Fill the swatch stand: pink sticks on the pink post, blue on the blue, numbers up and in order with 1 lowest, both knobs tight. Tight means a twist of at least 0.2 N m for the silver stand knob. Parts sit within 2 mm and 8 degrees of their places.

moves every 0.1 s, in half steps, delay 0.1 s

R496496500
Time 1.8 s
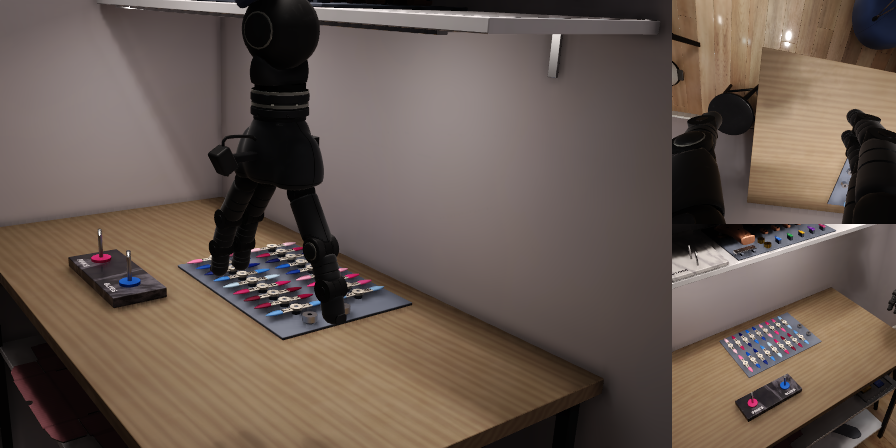C516 R483571443499600500434499575152t500408677i515590678m485590678e399452380

hold
hold
R498496501
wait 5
R495498504t500501500i500499500m500499500
R490502519t500509500i500491500m500491500
R484510541t500512500i500488500m500488500
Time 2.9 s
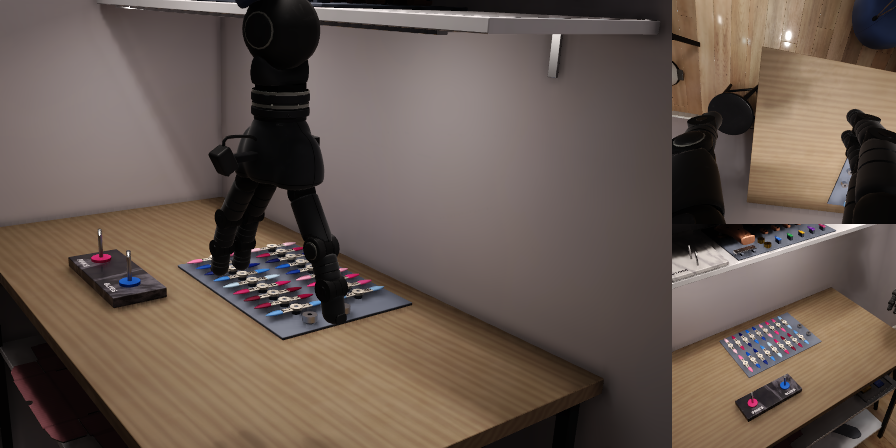C516 R483572446499600500434499575148t500414677i515584679m485584679e400452381

R475518568t500511499i500489499m500489499
R468524588499502498500t500509499i500490499m500490499
R462528601t500507500i500489500m500489500
R462530605499502498500t500506500i500488500m500488500
R462530605499504498500t500506500i500488500m500488500
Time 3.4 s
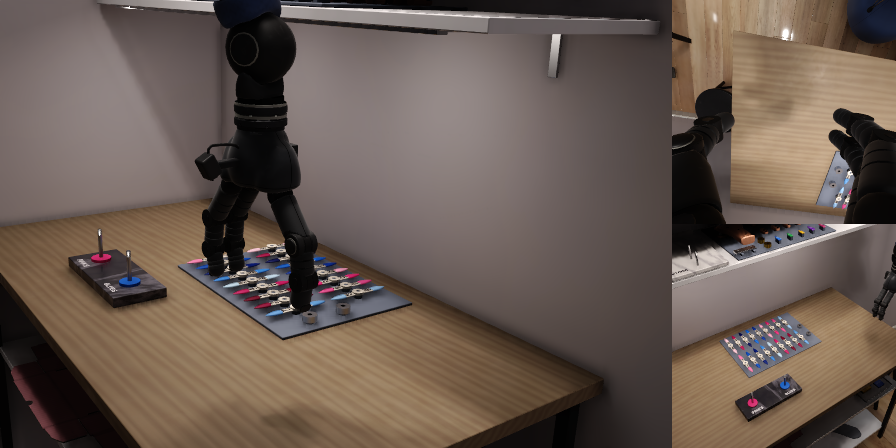C516 R474580470501600498435502576117t500427677i515566678m485566678e408451392

R462528605499504498500t500507500i500488500m500488500
R462528605499504498500t500508500i500488500m500488500
R462528607499504496500t500508500i500488500m500488500
R462530607t500509500i500488499m500488499
R462528607501504497500t500509500i500488493m500488493
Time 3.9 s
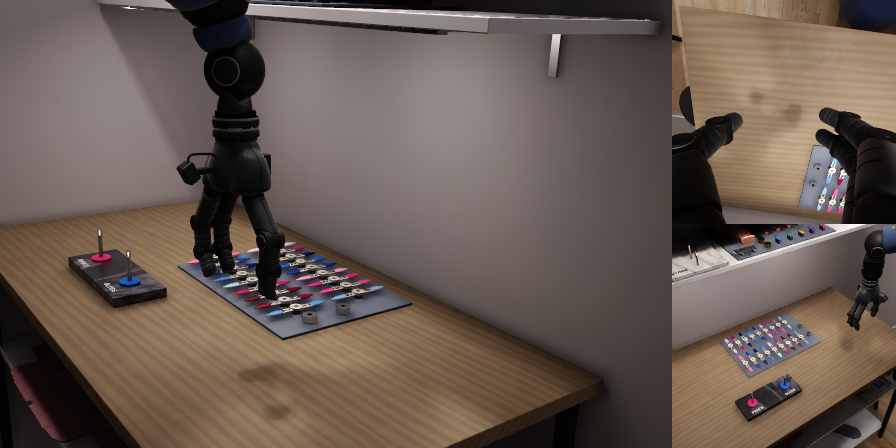C516 R466588494502600496438505578090t500438677i515550678m485550678e418447415

R462528605501504497500t500509500i500488488m500488488
R462528607501504497500t500509500i500487484m500487484
R462528607499504498500t500510498i500489488m500489488
R462528607499504498500t500512492i500490494m500490494
R462528607499502498500t500512487i500491498m500491498
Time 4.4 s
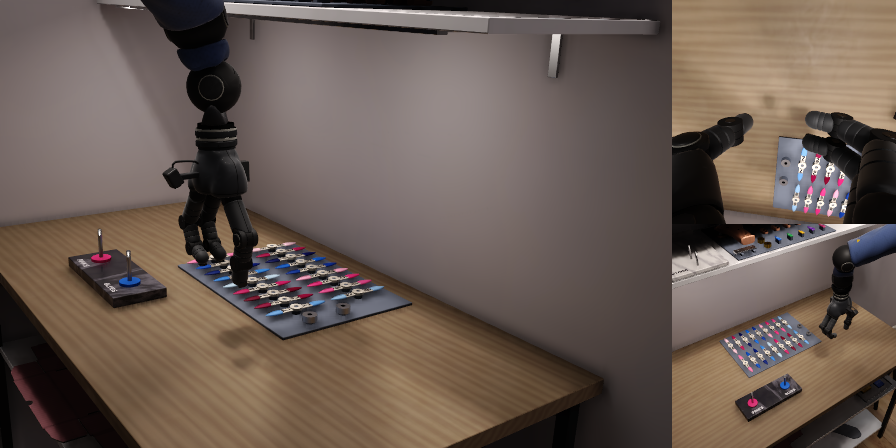C516 R455597525504600493441508580051t500456672i515530660m485530660e426445443

R464530604501502497500t500512485
R464528600501502497500t500511489i500495500m500495500
R465526593t500509494i500495500m500495500
R472520576t500507498i500496500m500496500
R481512550t500505500
